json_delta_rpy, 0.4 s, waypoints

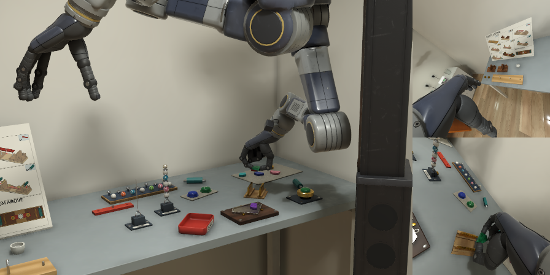R 239 -384 75, 0 -1 -100, 95 -30 0, 12, tips 17 28 106, 18 65 108, 6 45 64, -10 42 57, -22 41 52. L 423 396 440, 0 0 -100, -100 0 0, 96, tips 15 12 123, 21 -106 124, 4 -106 125, -13 -107 122, -28 -104 102. Base. Camera -77 1244 586, 27 -93 -24, -96 -27 -3

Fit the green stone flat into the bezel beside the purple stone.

{"right": {"position": {"x": -1.6, "y": 33.1, "z": 0.6}, "rotation": {"roll": 0.3, "pitch": 0.2, "yaw": 25.9}, "grip": 0.00, "thumb": {"thumb_x": 0.0, "thumb_y": 2.9, "thumb_z": -1.3}, "index": {"index_x": 0.8, "index_y": -4.9, "index_z": -2.0}, "middle": {"middle_x": 0.0, "middle_y": 0.0, "middle_z": -0.1}, "ring": {"ring_x": -0.1, "ring_y": -0.7, "ring_z": 0.4}, "little": {"little_x": 0.3, "little_y": 0.0, "little_z": 0.0}}, "left": {"position": {"x": 0.0, "y": -0.1, "z": 0.1}}, "base": {"forward": 0.1, "left": -0.1, "turn_left": 0.0}}
